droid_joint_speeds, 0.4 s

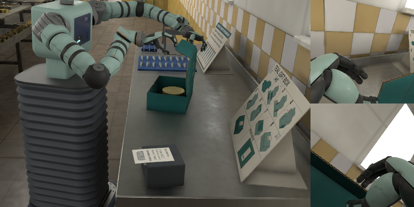R joints 56 40 -52 130 21 -109 114, 508 -70 268, 76 12 -63, 64 -9 76, 34, tips 12 16 105, 18 63 106, 4 62 105. L joints 69 74 -69 93 119 -22 47, 596 209 211, 8 -81 -57, -100 -10 -1, 35, tips 13 -15 105, 18 -63 105, 4 -63 105. Torso joints 299. Base. Camera 721 -1482 610, -17 91 -39, 98 20 3

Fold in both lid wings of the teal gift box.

[-0.24, 0.69, 0.66, 0.04, 1.01, 0.87, -0.03, 0.58, 0.000, 0.000, 0.000, 0.000, 0.000, 0.000, 0.000, 0.000, 0.000, -0.01, 0.00, 0.01, 0.00, 0.01, -0.01, -0.01, 0.56, 0.000, 0.000, 0.000, 0.000, 0.000, 0.000, 0.000, 0.000, 0.000, -0.001, 0.000, 0.000, 0.000]
